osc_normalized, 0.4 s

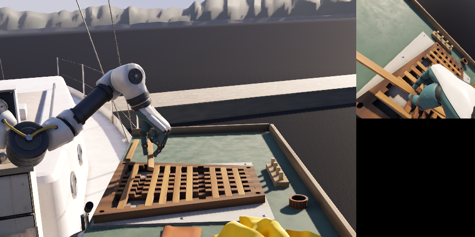R 485 -484 83, -19 20 -96, 72 -64 -27, 4, tips 16 34 125, 15 61 125, 6 45 64, -10 43 56, -22 41 51. Base. Camera -360 -1401 448, 71 67 -21, 68 -73 -5

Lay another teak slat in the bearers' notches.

[-0.006, 0.004, 0.005, 0.000, 0.000, 0.000, 1.00, 0.000, 0.000, 0.000, 0.000, 0.000, 0.000, 0.000, 0.000, 0.000, 0.000, 0.000, 0.000, 0.000, 0.000, 0.000, -0.166, 0.014, -0.234]
